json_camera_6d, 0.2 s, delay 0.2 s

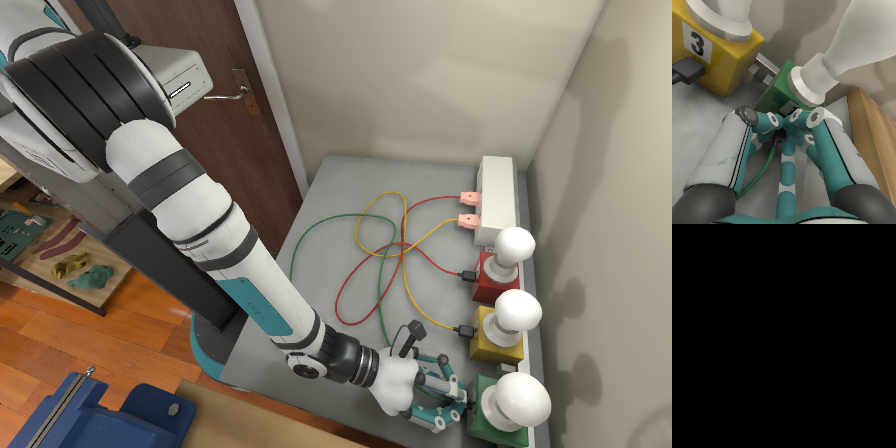R 196 287 490, 93 36 6, -33 90 -29, 13, tips 0 -14 143, 11 -4 142, 6 9 142, -6 18 145, -15 -11 144. Camera 633, -15 -61 -78
{"arm": {"position": [0.196, 0.287, 0.490], "rotation": [0.163, -0.253, -0.954, -0.331, 0.896, -0.295], "gripper": 0.013, "thumb": [0.000, -0.014, 0.143], "index": [0.011, -0.004, 0.142], "middle": [0.006, 0.009, 0.142], "ring": [-0.006, 0.018, 0.145], "little": [-0.015, -0.011, 0.144]}}

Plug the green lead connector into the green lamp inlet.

{"arm": {"position": [0.200, 0.284, 0.491], "rotation": [0.124, -0.225, -0.966, -0.402, 0.879, -0.257], "gripper": 0.000, "thumb": [0.000, -0.014, 0.143], "index": [0.010, -0.003, 0.141], "middle": [0.006, 0.008, 0.141], "ring": [-0.006, 0.008, 0.141], "little": [-0.010, -0.003, 0.141]}}
